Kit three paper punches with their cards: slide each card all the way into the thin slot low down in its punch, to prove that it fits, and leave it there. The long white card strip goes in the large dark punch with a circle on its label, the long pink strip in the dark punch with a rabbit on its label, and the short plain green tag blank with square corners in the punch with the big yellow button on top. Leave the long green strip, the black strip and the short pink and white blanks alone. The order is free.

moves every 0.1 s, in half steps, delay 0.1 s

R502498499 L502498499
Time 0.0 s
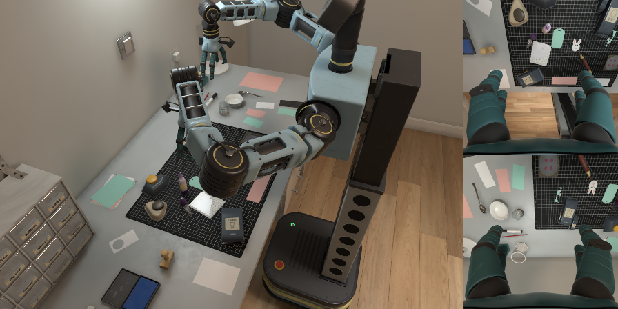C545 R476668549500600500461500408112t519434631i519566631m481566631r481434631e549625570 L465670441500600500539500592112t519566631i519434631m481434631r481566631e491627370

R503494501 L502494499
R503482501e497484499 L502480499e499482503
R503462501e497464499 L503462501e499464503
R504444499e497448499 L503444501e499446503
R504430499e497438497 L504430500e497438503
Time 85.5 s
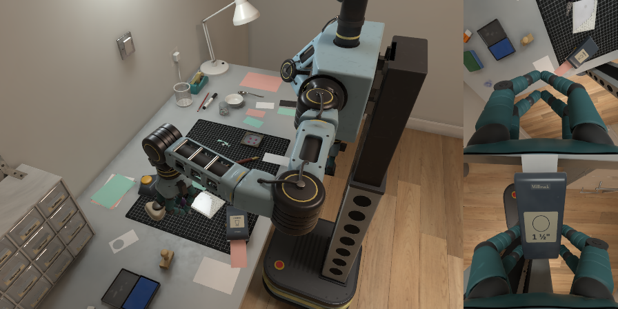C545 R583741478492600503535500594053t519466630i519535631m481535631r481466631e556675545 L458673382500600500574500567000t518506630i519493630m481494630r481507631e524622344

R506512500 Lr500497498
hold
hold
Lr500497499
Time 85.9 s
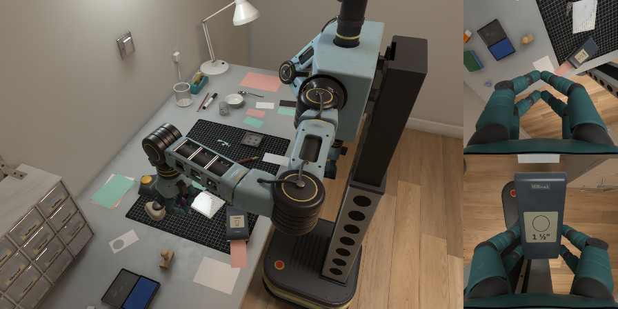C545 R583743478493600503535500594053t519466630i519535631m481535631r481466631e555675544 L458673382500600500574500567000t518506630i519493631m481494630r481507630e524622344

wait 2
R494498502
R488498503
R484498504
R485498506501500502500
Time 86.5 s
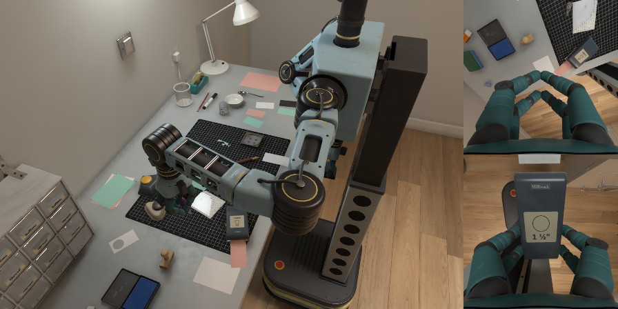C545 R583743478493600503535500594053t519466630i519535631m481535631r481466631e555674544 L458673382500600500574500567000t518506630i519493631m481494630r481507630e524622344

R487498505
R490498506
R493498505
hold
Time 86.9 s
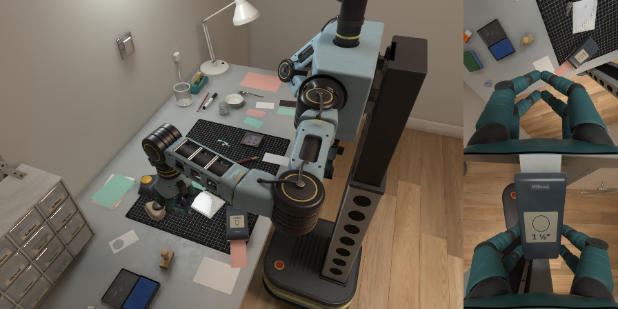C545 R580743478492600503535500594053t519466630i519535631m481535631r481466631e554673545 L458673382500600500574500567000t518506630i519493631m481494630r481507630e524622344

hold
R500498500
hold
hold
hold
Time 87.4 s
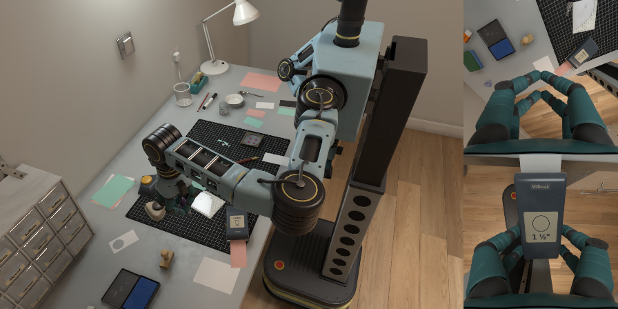C545 R579743479492600503535500594053t519466630i519535631m481535631r481466631e554673545 L458673382500600500574500567000t518506630i519493631m481494630r481507630e524622344

hold
R503494501
R503490501
R499488503
R495490504 Li500503499
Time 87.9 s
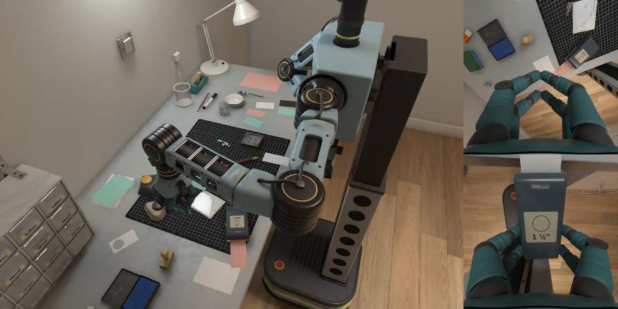C545 R579743479492600503535500594053t519466630i519535631m481535631r481466631e554673545 L458673382500600500574500567000t518506630i519493631m481494630r481507630e524622344

R491494506
R490494506 Lm500504499
R491490506 Li500503498
R493486503498500501500t500529492m500454480
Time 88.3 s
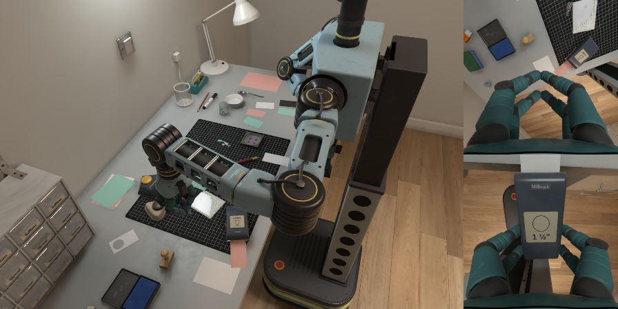C545 R578742479492600503535500594053t519466630i519535631m481535631r481466631e553672546 L458673382500600500574500567000t518506630i519493631m481494630r481507630e524622344

R493486503
R491488504
hold
hold
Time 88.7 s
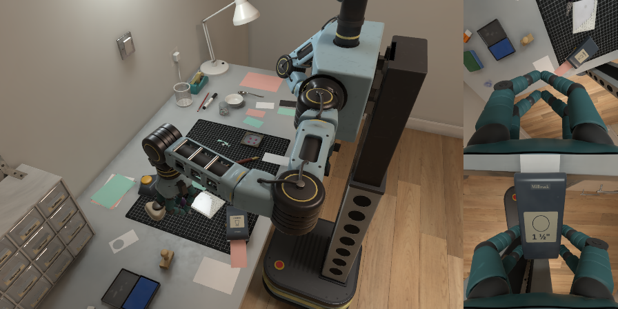C545 R576740480492600503535500594053t519466630i519535631m481535631r481466631e552670548 L458673382500600500574500567000t518506630i519493630m481494631r481507630e524622344

hold
hold
R503498501
R501498502
R491498506502500499500
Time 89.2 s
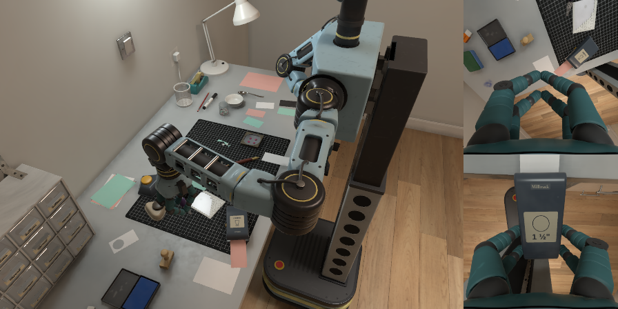C545 R576740480492600503535500594053t519466630i519535631m481535631r481466631e552670548 L458673382500600500574500567000t518506630i519493630m481494631r481507630e524622344

R478498509
R468498512
R463498515
R465500516
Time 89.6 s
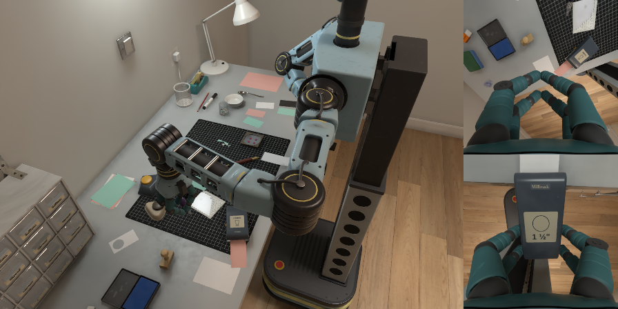C545 R572740481493600503535499594053t519466630i519535631m481535631r481466631e551668550 L458673382500600500574500567000t518506630i519493630m481494631r481507630e524622344

R470498512
R482498509
R491498506
hold
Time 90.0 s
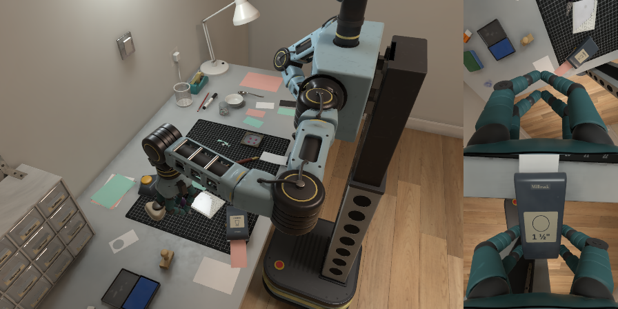C545 R568740483493600503535499594053t519466630i519535631m481535631r481466631e550666552 L458673382500600500574500567000t518506630i519493630m481494631r481507630e524622344

hold
hold
L526518539501500502500
L550538579501500504500
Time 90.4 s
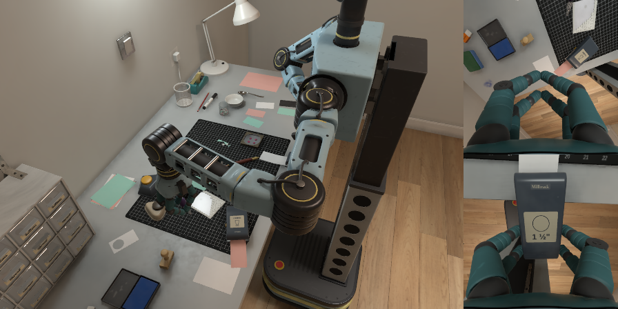C545 R568740483493600503535499594053t519466630i519535631m481535631r481466631e550666552 L458673382500600500574500567000t518506630i519493630m481494631r481507630e524622344

L572556612503500503500
L582562627504500505500
L584564632506500504500
L585566634
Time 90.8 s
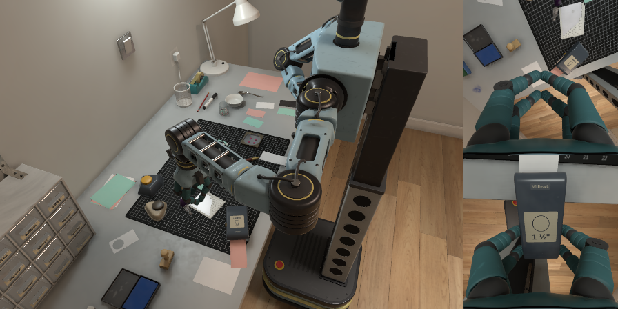C545 R568740483493600503535499594053t519466630i519535631m481535631r481466631e550666552 L469683401497600501574501567000t518506630i519493630m481494631r481507630e522622344

L585566634508500503500
L587566634
L587566634508500503500
L587566634e397530566
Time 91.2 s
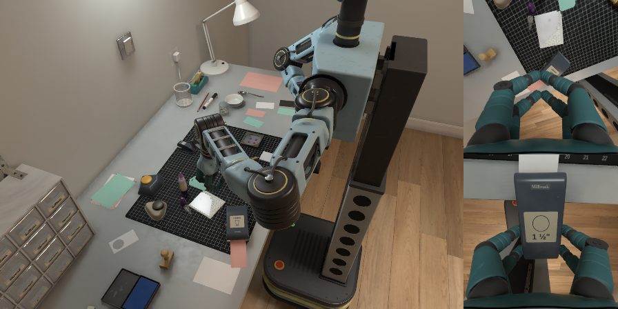C545 R568740483493600503535499594053t519466630i519535631m481535631r481466631e550666552 L481693421496600503574501567000t518506630i519493630m481494631r481507630e511624349

L587566635508500503500e391538588
L587564634506500504500e387542607
L587564634506500504500
L587566634506500504500
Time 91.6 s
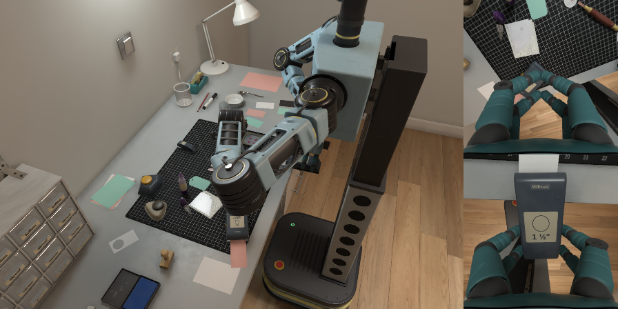C545 R568740483493600503535499594053t519466630i519535631m481535631r481466631e550666552 L493703441494600505574501567000t518506630i519493630m481494631r481507630e493630364

L587566634508500503500
L587566635508500503500m500503498
L587566634508500503500
L587566634506500504500
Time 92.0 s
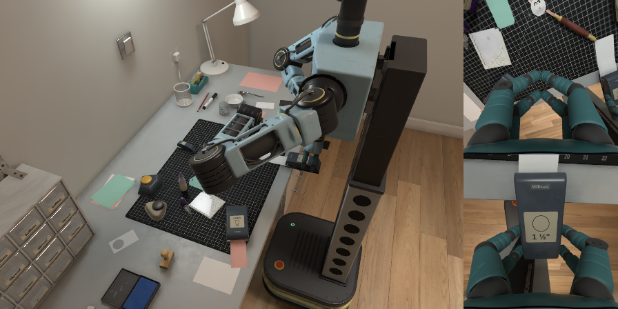C545 R568740483493600503535499594053t519466630i519535631m481535631r481466631e550666552 L506714461492599507574501567000t518506630i519493630m481494630r481507630e483642388

L583566631506500504500
L580564628
L574564623
L569564617
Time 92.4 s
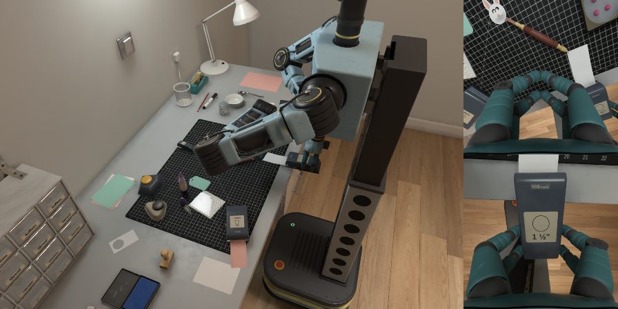C545 R568740483493600503535499594053t519466630i519535631m481535631r481466631e550666552 L517724481491599508574501567000t518506630i519493630m481494630r481507630e484654412

L562564609
L556564598
L545562581
L534560560
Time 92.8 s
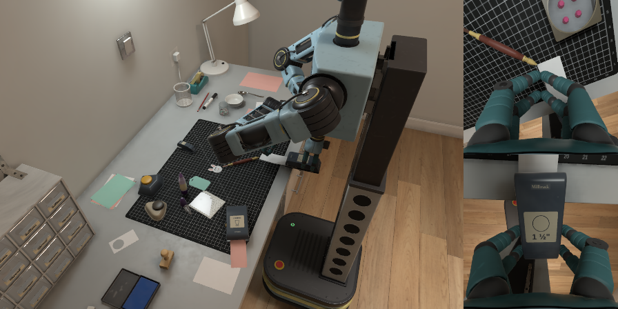C545 R568740483493600503535499594053t519466630i519535631m481535631r481466631e550666552 L526734497491599509574501567000t518506630i519493630m481494630r481507630e492661429

L521550537
L511538517
L505526507
L503518501
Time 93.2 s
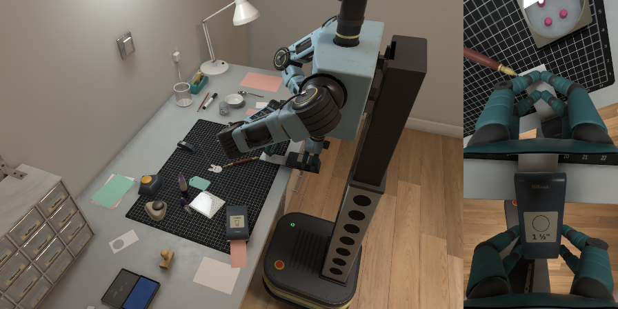C545 R568740483493600503535499594053t519466630i519535631m481535631r481466631e550666552 L528740501491599509574501567000t518506630i519493630m481494630r481507630e496664433

hold
L499508498
Lm500504499
hold
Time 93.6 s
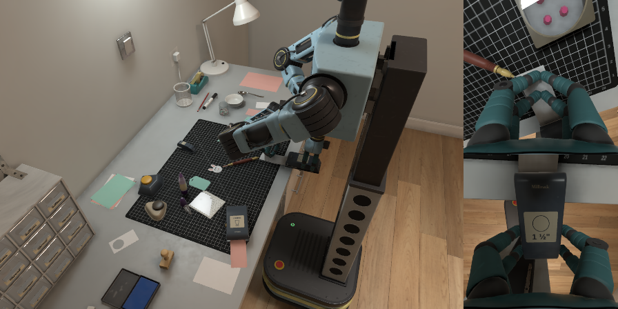C545 R568740483493600503535500594053t519466630i519535631m481535631r481466631e550666552 L528743501491599510574501567000t518506630i519493630m481494630r481507630e497665433

Li500504499
hold
L502498499
hold
hold
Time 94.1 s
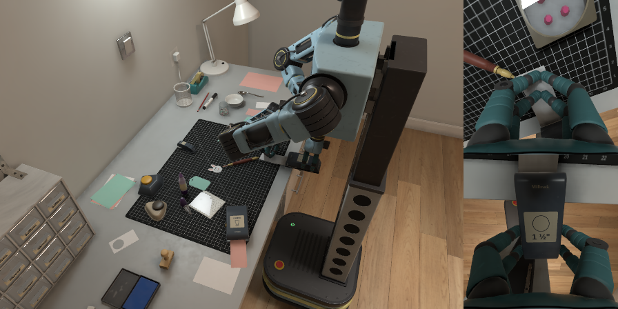C545 R568740483493600503535499594053t519466630i519535631m481535631r481466631e550666552 L528743501491599510574500567000t518506630i519493630m481494631r481507630e497665433

L502502499
L502504499
L501506497
L501506497
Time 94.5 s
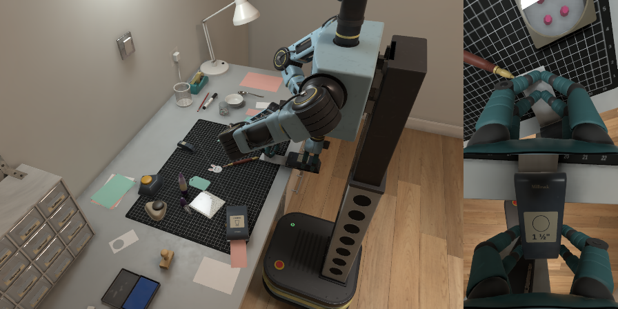C545 R568740483493600503535499594053t519466630i519535631m481535631r481466631e550666552 L528743502491599510574500567000t518506630i519493630m481494631r481507630e497665433

hold
hold
R497498493501508502500
R493498488501512502500
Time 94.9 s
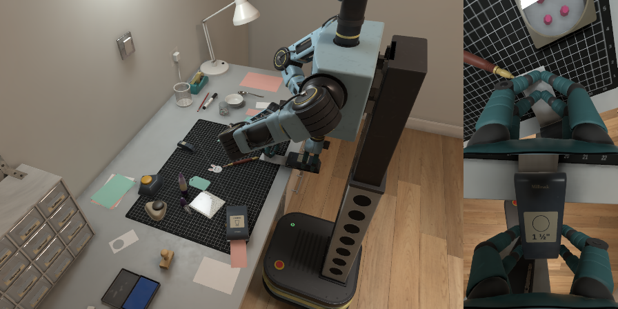C545 R568740483493600503535499594053t519466630i519535631m481535631r481466631e550666552 L528743502491599510574500567000t518506630i519493630m481494630r481507630e497665433

R488498485501516502500
R485496489500514500500
R485496495 Lm500503499
R487496501
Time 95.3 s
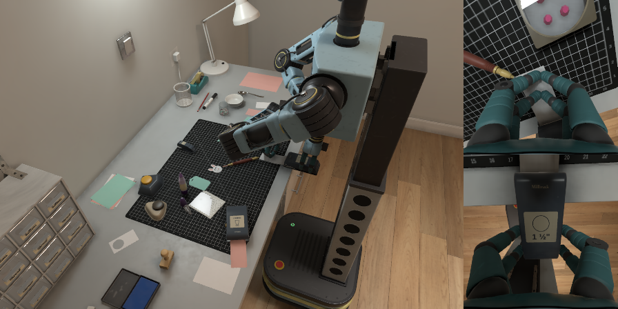C545 R566740481493600504542499591053t519466630i519535631m481535631r481466631e551667551 L528743501491599510574500567000t518506630i519493630m481494630r481507630e497665433

R492498501501502502500 Li500503499
Ri500452477
hold
hold
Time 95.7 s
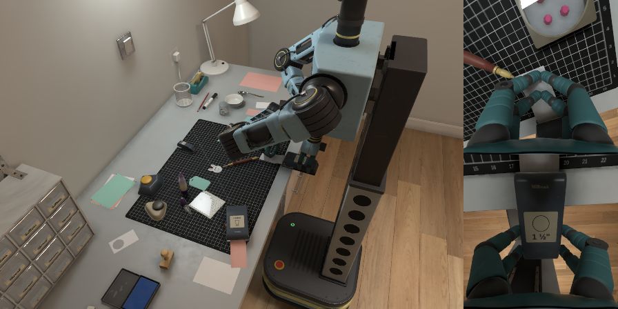C545 R565740482493600504543499590053t519466630i519535631m481535631r481466631e551666551 L528743502491599510574500567000t518506630i519493631m481494630r481507630e497665433

Li500503498
hold
R499498498
hold
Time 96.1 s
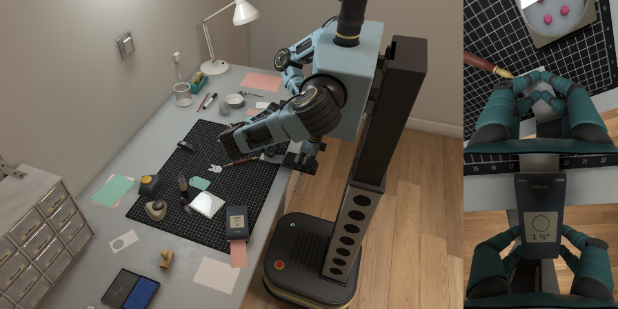C545 R565740482493600504543499590053t519466630i519535631m481535631r481466631e551667551 L528743502491599510574500567000t518506630i519493630m481494630r481507630e497665433

Lr500497499
R501498497
hold
hold
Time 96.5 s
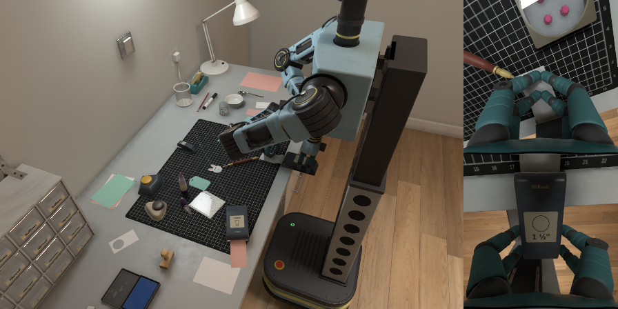C545 R564740481493600504543499590053t519466630i519535631m481535631r481466631e551667551 L528743501491599510574500567000t518506630i519493630m481494630r481507630e497665433

Lm500502499
hold
hold
L499494496
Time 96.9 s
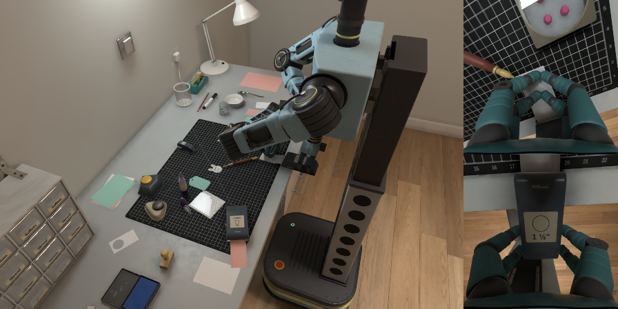C545 R564740481493600504543499590053t519466630i519535631m481535631r481466631e551667551 L528743502491599510574500567000t518506630i519493630m481494630r481507630e497665433

L495476493r500498499
L486452482
L472428466
L456418442
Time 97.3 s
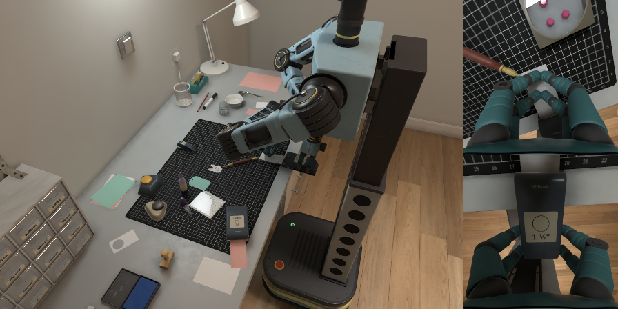C545 R564740482493600504543500590053t519466630i519535631m481535631r481466631e551667551 L527737499491599510574500567000t518506630i519493630m481494630r481507630e494663431

L439418421r500497499
R504496499503500507500 L429424401
R507494497510498520500 L422430389m500503499
R509490496514498531500 L418434384
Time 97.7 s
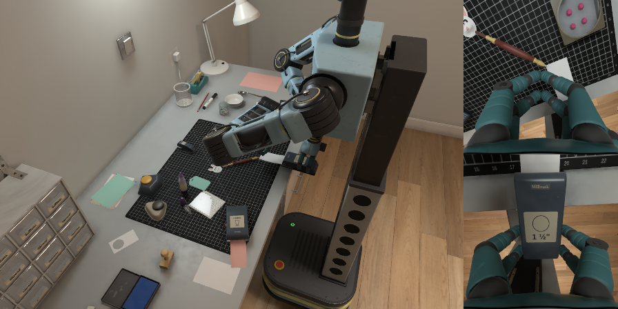C545 R564740482491599505543500590053t519466630i519535631m481535631r481466631e551667551 L518727489491599511574500567000t518506630i519493630m481494630r481507630e487657421

R507486495519500538500e481522436 L419438381
R499478498521500541500e465510421 L420438379
R491472504522500545500e453500413 L424438377497500499500
R476462509520500546500e447486415 L428438376495500498500
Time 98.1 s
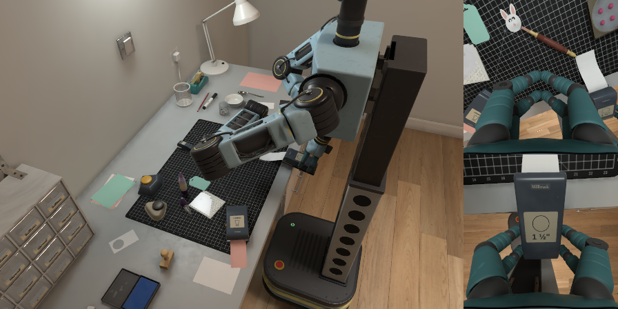C545 R565738482473595514543499590053t518466630i519535631m481535631r481466631e549670543 L505717471491599511574500567000t518506630i519493630m481494630r481507630e482647399

R463456516520500546500e443472419 L431438374i500504499
R447448525518500540500e444458445 L433436374494500496500
R433444533515500533500e450448477 L433436374494500496500
R417448541511500522500 L435436373494500496500
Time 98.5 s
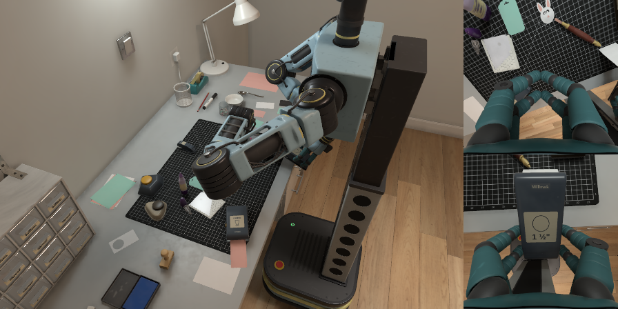C545 R557730485451584523543500590053t518466630i519535631m481535631r481466631e539665530 L493707449492599509574500567000t518506630i519493630m481494630r481507630e489633371

R402458547507500512500 L436436375494500496500m500504499
R390470554505500507500 L436436375494500496500
R380478560 L435436373494500496500r500496499
R373484560501502502500 L435436373494500496500
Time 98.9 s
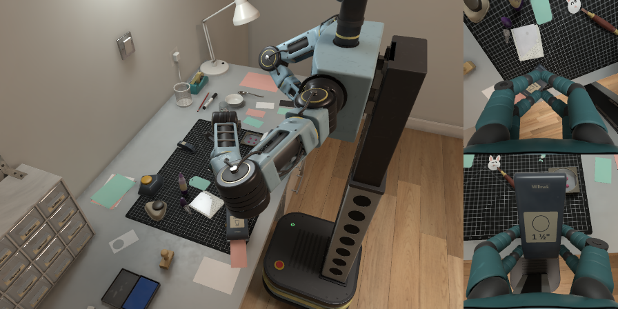C545 R541725493447581525543499590053t518466630i519535631m481535631r481466631e533652539 L483697430495600506574500567000t518506630i519493630m481494631r481508630e504626354

R371484561500504500500 L435436373m500503498
R370484557497504499500 L435436373494500496500
R369484556497506497500 L435436373
R366486548497506497500 L434436371494500496500
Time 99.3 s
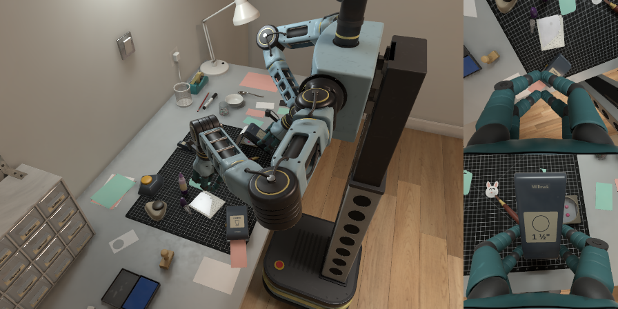C545 R520723501449582526545499590053t518466630i519535631m481535631r481466631e533639550 L473688410497600504574500567000t518506630i519493630m481494630r481507631e518622346

R365488538497508497500 L434436371494500496500
R362490526497508499500 L434436371e529498486
R360492516497510499500 L435434373494502496500e517502493
R361492512497510499500 L448446396
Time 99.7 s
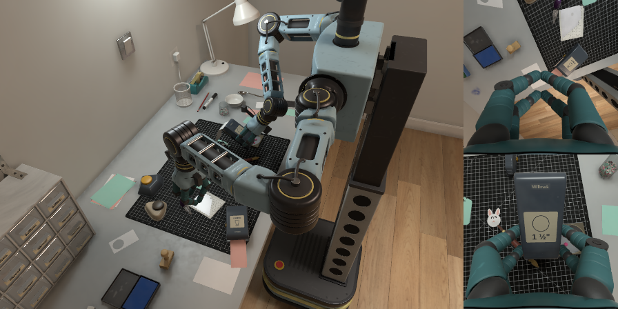C545 R502722506452583527548499588053t518466630i519535631m481535631r481466631e533633553 L463679393498600502574500567000t518506630i519493630m481494630r481507631e523621344

R364494508497510499500 L469464433
R376496512497508499500
R395502517 L497492488r500497498
R419506523498504501500e489504478
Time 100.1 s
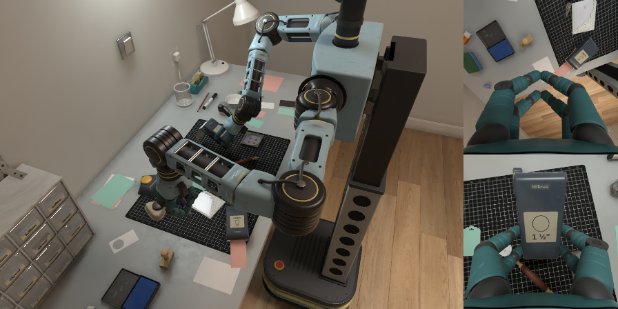C545 R481722508455584529552499585053t518466630i519535631m481535631r481466631e531632550 L458674382500600501575499567000t518506630i519493630m481494630r481507631e525622343

R436510527
R456510524 Li500503499
Lr500497499
hold
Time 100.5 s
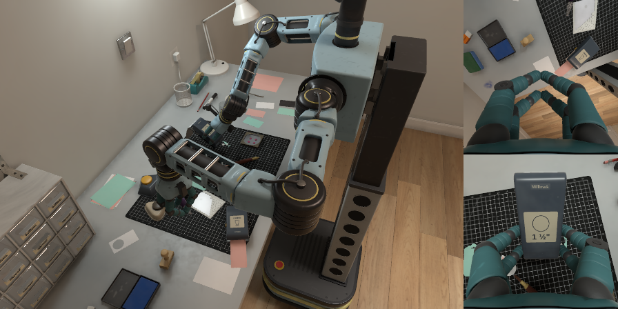C545 R470724511455585529554500584053t518466630i519535631m481535631r481466631e530633547 L458674382500600501575500567000t518506630i519493630m481494630r481507630e525622343

hold
R503498501
hold
hold
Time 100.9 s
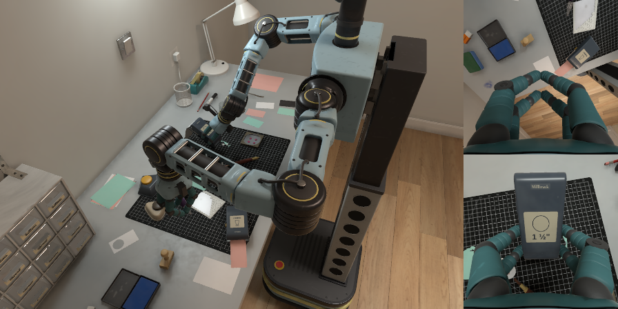C545 R469724512455584529554500584053t518466630i519535631m481535631r481466631e530633547 L458674382500600501575500567000t518506630i519493631m481494630r481507630e525622343

hold
hold
L503498503
R505496502
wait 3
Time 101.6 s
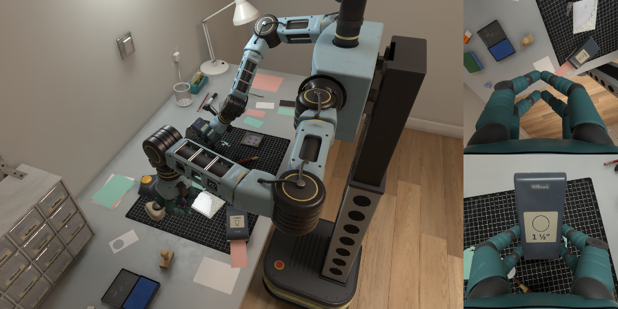C545 R470724512455584529554500584053t518466630i519535631m481535631r481466631e530633547 L458674382500600501575500567000t518506630i519493631m481494630r481507630e525622343

R503500501
R502510499500500500500
R506522498499500498500
R516526492495500493500
R530526484492500490500
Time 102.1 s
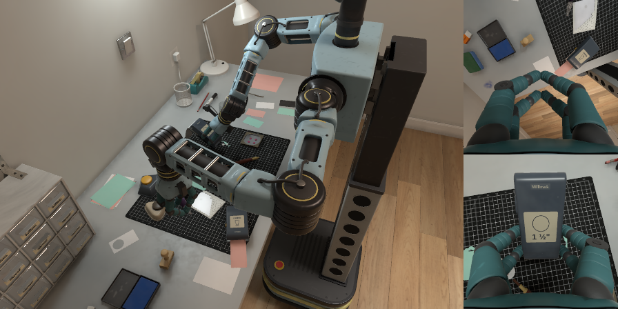C545 R470726512455585529554500584053t518466630i519535631m481535631r481466631e530634547 L458674382500600501575500567000t518506630i519493631m481494630r481507630e525622343

R541524478490500485500t500529493i500453476m500454479
R545522474488500481500
R544520474484500476500 Lm500504499r500496499
R540520476481500473500
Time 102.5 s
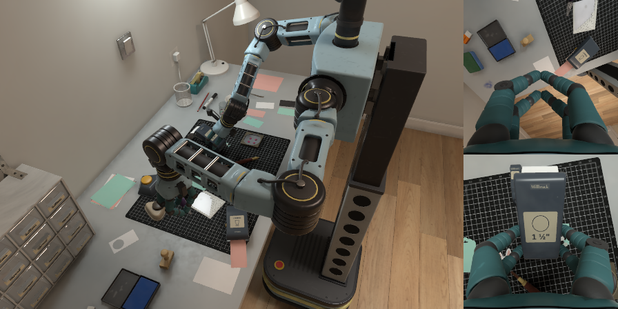C545 R475731509463590524554500584053t518465631i519534631m481534631r481466631e531637547 L458674382500600501575500567000t518506630i519493631m481494630r481507630e525622343

R533522481479500468500
R526522485477500464500
R518520491477500464500
R509516496475500463500
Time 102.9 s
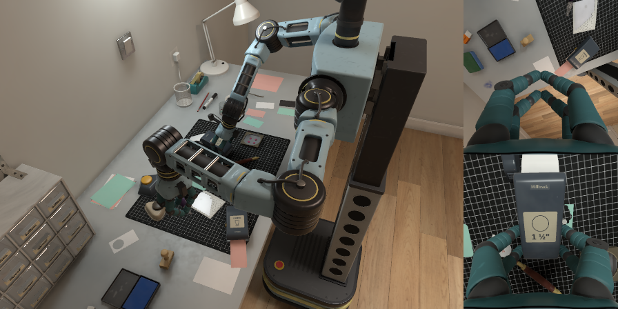C545 R481735505479597514554499584053t518465631i519534631m481534631r481466631e532639548 L458674382500600501575500567000t518506630i519493631m481494631r481507631e525622343

R502508499475500465500
R497500503477500468500
R495494504481500473500
R490490508485500478500
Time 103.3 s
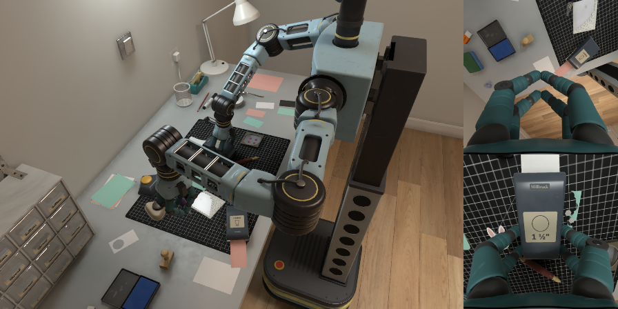C545 R481737505496600503554499584053t518465631i519534631m481534631r481466631e532642547 L458674382500600501575500567000t518506630i519493631m481494631r481507631e525622343

R463492525
R435494543496500495500
R437502542502500506500
R456508530508500514500
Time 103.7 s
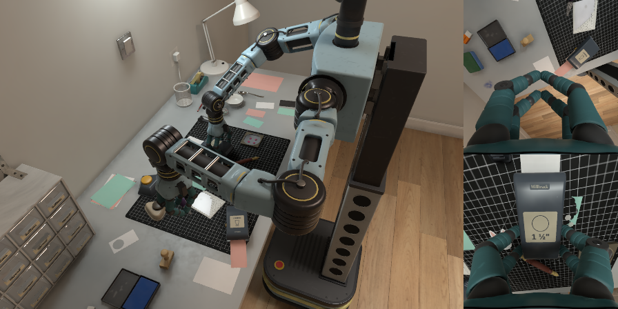C545 R475736509507600496554500584053t518465631i519534631m481534631r481466631e531645542 L458674382500600501575500567000t518506630i519493631m481494631r481507631e525622343

R482514514513500523500
R498518505517500526500 Lr500497498
R504514500
R504506500507500512500
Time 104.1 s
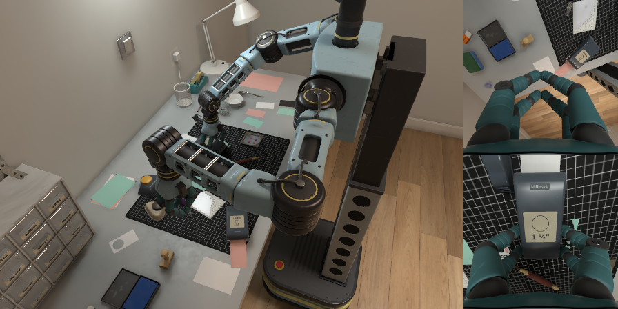C545 R471739511497600503554500584053t518465631i519534631m481534631r481466631e531645542 L458674382500600501575500567000t518506630i519493631m481494631r481507630e525622343

hold
R503498501 Lm500503498
hold
hold
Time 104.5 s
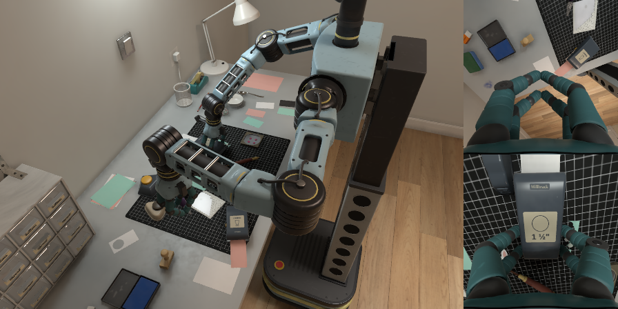C545 R471739511493600505554500584053t518465631i519534631m481534631r481466631e531645543 L458674382500600501575500567000t518506630i519493631m481494631r481508630e525622343

R492496507
R482496514500500500500
R471498520
R468498523 L503498501
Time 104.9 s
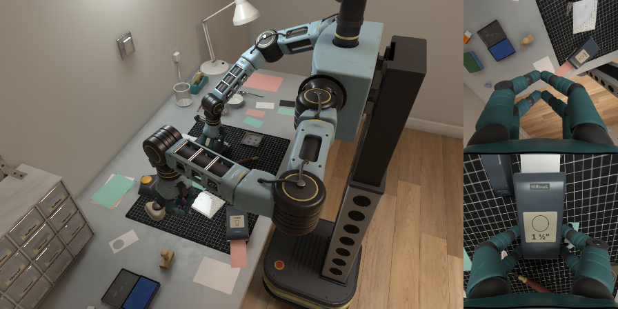C545 R470739512493600505554500584053t518465631i519534631m481534631r481466631e531645542 L458674382500600501575500567000t518506630i519493631m481494630r481507630e525622343

R473498519
R482498514
R490498508
hold
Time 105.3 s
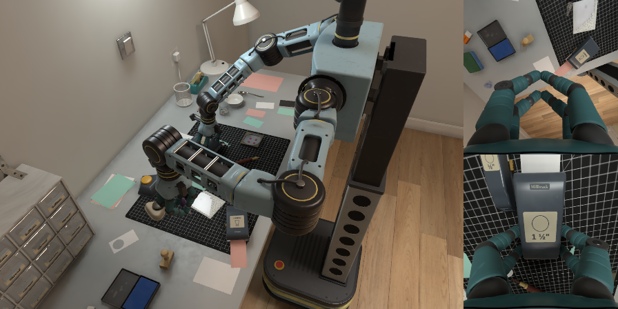C545 R465740515494600504554500584053t518465631i519534631m481534631r481466631e530647538 L458674382500600501575500567000t518506630i519493631m481494630r481507630e525622343

R499498503
hold
R503498501
hold
